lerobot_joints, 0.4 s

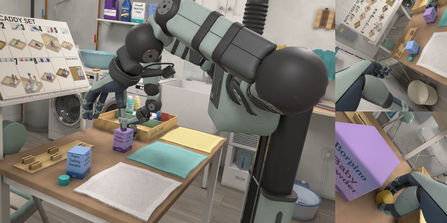R joints 115 6 -15 125 -4 46 13, 413 -324 19, 0 0 -100, 92 -38 0, 23, tips 13 20 105, 20 56 105, 5 55 105, -8 34 55. L joints 142 79 65 125 68 -17 -76, 409 277 285, 0 0 -100, -76 64 0, 81, tips 13 10 103, 18 -89 104, 3 -89 105, -11 -90 102. Torso joints 753. Base. Camera 309 889 480, -4 -97 -25, -99 1 12
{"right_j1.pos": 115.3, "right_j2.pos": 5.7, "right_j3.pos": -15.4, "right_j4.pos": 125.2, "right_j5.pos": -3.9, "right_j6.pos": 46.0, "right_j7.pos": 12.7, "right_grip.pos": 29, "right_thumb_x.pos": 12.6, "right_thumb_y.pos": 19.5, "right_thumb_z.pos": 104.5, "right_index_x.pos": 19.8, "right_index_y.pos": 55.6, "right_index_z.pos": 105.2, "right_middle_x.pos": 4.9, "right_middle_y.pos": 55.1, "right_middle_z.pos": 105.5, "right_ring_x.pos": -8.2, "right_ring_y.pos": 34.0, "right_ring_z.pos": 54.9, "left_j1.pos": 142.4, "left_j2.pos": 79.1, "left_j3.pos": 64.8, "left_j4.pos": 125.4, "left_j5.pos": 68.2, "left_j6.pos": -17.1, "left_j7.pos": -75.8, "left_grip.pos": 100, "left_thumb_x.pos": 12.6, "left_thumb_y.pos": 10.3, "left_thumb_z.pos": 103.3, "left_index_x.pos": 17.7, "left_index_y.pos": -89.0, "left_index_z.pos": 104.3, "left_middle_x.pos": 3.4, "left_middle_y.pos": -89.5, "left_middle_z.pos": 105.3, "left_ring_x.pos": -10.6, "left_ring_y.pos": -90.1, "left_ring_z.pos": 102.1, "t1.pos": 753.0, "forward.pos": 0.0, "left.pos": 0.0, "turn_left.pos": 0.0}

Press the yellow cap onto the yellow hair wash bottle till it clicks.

{"right_j1.pos": 115.3, "right_j2.pos": 5.7, "right_j3.pos": -15.4, "right_j4.pos": 125.2, "right_j5.pos": -3.9, "right_j6.pos": 46.0, "right_j7.pos": 12.7, "right_grip.pos": 9, "right_thumb_x.pos": 14.7, "right_thumb_y.pos": 39.9, "right_thumb_z.pos": 97.7, "right_index_x.pos": 18.9, "right_index_y.pos": 44.8, "right_index_z.pos": 102.2, "right_middle_x.pos": 4.9, "right_middle_y.pos": 45.9, "right_middle_z.pos": 101.1, "right_ring_x.pos": -8.2, "right_ring_y.pos": 34.0, "right_ring_z.pos": 51.9, "left_j1.pos": 142.4, "left_j2.pos": 79.1, "left_j3.pos": 64.8, "left_j4.pos": 125.4, "left_j5.pos": 68.3, "left_j6.pos": -17.1, "left_j7.pos": -75.8, "left_grip.pos": 100, "left_thumb_x.pos": 12.6, "left_thumb_y.pos": 10.3, "left_thumb_z.pos": 103.3, "left_index_x.pos": 17.7, "left_index_y.pos": -89.0, "left_index_z.pos": 104.3, "left_middle_x.pos": 3.4, "left_middle_y.pos": -89.5, "left_middle_z.pos": 105.3, "left_ring_x.pos": -10.6, "left_ring_y.pos": -90.1, "left_ring_z.pos": 102.1, "t1.pos": 753.0, "forward.pos": 0.0, "left.pos": -0.1, "turn_left.pos": 0.0}
